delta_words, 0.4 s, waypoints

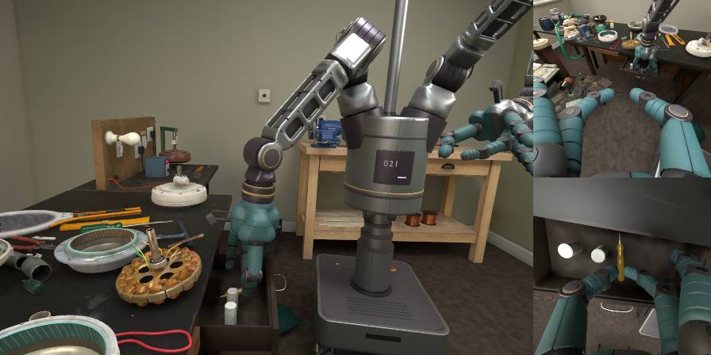R -37 451 758, -9 100 0, -19 -1 98, 9, tips 0 -22 232, 37 114 237, 0 14 234, -37 115 237. L 504 87 808, -82 43 -37, -40 3 92, 34, tips 0 32 232, 37 -160 210, 0 -29 234, -37 -164 207. Camera 496, 1 21 98, 100 -4 0

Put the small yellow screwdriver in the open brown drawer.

R left 1 down 11 tipaway 1 tipright 4 close 9t500504499i500489503m500496498r500489503 L right 0 tipaway 0 open 1t500500500i500495495m500500500r500500500
